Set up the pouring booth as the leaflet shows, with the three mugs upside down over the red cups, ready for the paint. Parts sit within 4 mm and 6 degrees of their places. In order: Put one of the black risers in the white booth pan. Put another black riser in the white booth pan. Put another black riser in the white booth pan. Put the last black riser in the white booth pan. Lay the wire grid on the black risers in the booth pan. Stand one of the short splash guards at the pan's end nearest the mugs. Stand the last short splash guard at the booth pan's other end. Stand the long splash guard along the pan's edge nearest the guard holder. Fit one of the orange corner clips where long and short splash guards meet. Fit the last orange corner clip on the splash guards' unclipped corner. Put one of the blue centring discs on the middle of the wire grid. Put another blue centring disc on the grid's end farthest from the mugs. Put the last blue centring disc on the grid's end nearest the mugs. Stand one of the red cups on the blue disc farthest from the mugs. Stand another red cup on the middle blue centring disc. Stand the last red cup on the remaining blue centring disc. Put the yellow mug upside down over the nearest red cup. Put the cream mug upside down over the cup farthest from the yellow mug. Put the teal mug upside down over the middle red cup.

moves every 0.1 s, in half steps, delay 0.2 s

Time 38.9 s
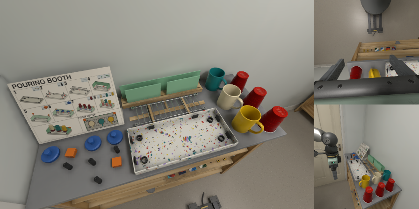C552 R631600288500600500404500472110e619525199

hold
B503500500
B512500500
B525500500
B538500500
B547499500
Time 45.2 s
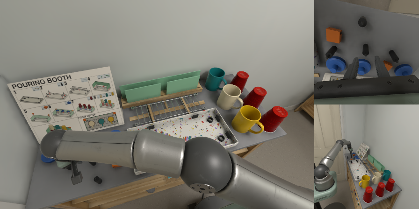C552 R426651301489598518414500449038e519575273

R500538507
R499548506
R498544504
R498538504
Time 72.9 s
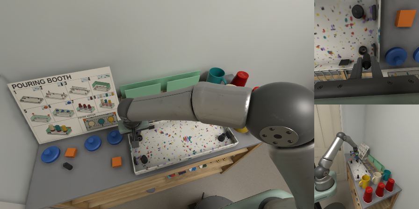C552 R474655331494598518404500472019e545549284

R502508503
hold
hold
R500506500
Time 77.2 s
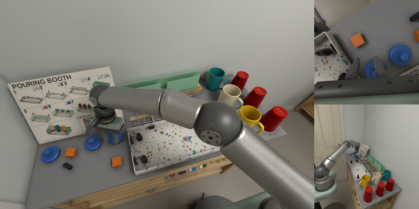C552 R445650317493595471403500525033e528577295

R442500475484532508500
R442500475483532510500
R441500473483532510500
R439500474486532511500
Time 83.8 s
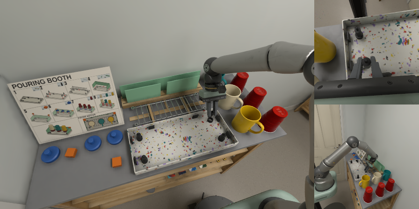C552 R565654355512586451403500475019e593553318

hold
hold
hold
hold
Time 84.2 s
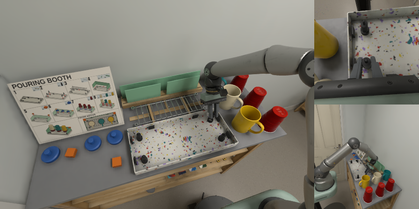C552 R567658355514587452404500472019e593554319

R500500500
R500504500
R502510499
R502512499
R502510499
R500506500
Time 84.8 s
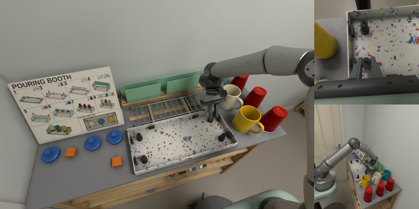C552 R567660355514587452404500472019e593555319

R500504500
R501502497
hold
R502500499494500499500
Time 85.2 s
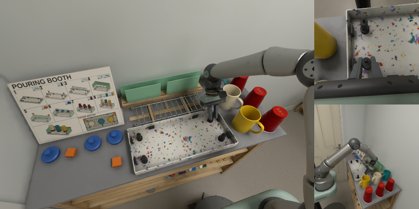C552 R567661355514586452404500472019e593555320

R499500503483500496500e501528525
R498502504477500493500
R499504506473500491500
R498506504477500493500
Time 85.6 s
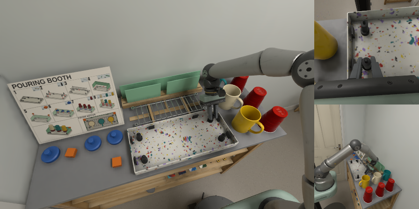C552 R567661355517581443404500472019e593560324

R499510503
R501510502
R500512500
R500510500
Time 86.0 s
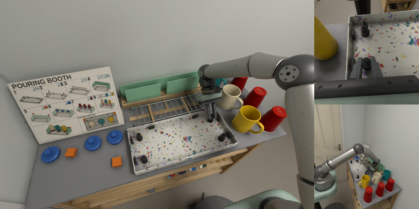C552 R567663356519574435404500472019e591567329

R500504500
hold
hold
R500502500500500500512
hold
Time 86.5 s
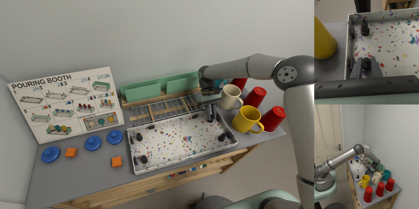C552 R567664356519574435404500472019e591567329

hold
hold
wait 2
R498476508
R492454517
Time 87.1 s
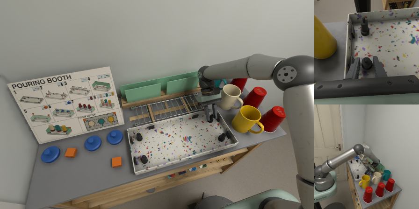C552 R567664356519574435404500472031e591568329

R472448524504500502500
R451456528508500502506
R431474526519500505500
R420492523529500508514
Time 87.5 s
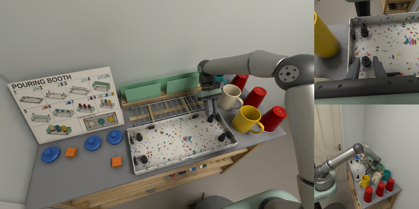C552 R563655360518575437404500472031e588565327

R419498521532500511500
R419498524534500510513
R419500524534502510500
R417500525534502510512
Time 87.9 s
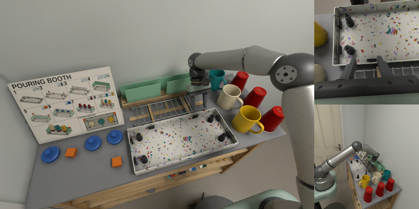C552 R545653365513588454404500472062e581561323

R419500524534500510500
R419498524532500511500
R422496522532500511500
R431496521529500508500e478494483
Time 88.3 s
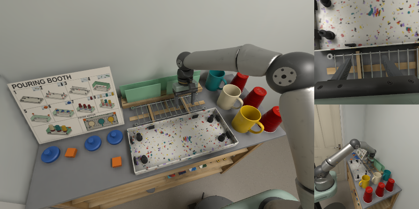C552 R527653370507597478404500472075e574558318

R444498516523500507500
R461498512518500506500
R478498506
hold
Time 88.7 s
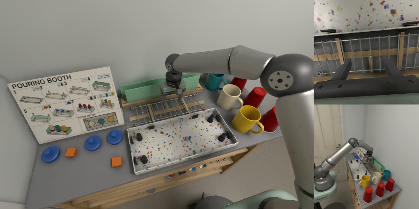C552 R513652375501600497404500473075e570558315

hold
hold
R502518499
R502538499501502502500
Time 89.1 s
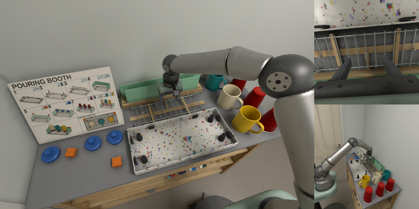C552 R512652375500600499404500472075e569558315

R502548499
R500546500
R500538500
R500530500
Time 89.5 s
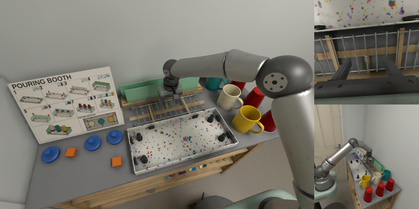C552 R512660375500600500404499473075e568561317

R500524500
R500518500
R500510500
hold
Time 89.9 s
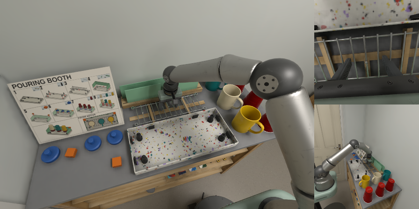C552 R512666375500600500404500473075e567563319

hold
R500500500500500500482
hold
hold
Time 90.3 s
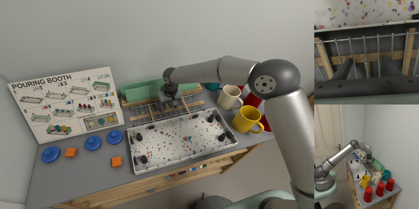C552 R512667375500600500404500473075e567563319

hold
hold
R500500500500500500493
R500500500500500500504
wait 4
R501480497
R501460494
R506438482
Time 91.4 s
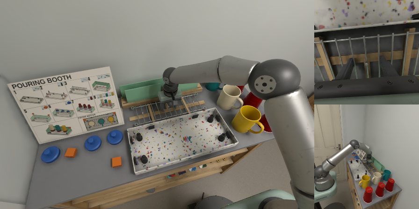C552 R512667375500600500404500473062e567562318

R510430463
R517440433
R526462409
R529486398
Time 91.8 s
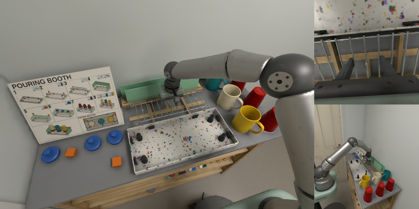C552 R513654369499600500404499473062e571551310

R529502395
R527510399e521460450
R527510406e518466456
R522508425e512474462
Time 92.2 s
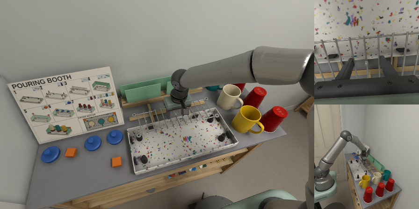C552 R520652344499600500404499473062e577540297

R516506446e507484472
R509504473
R502500492
hold
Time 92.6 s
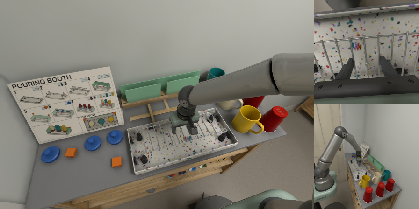C552 R524654332499600500404499473062e579535290

hold
R501504502
R501510502
R501512502
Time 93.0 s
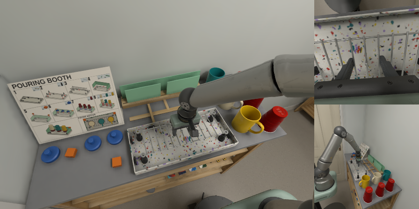C552 R524654331499600500404499473062e579536291

R500512500
R500514500
R500516500
R500514500
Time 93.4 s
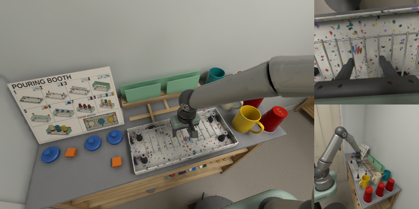C552 R524657332499600500404499473062e577537292

R500510500
hold
hold
R500500500500500500510
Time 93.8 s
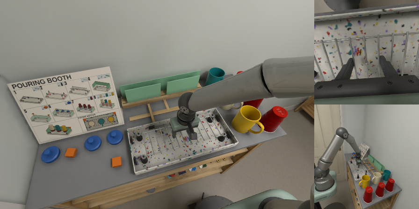C552 R524660332500600500404499473062e577538294

hold
hold
hold
hold
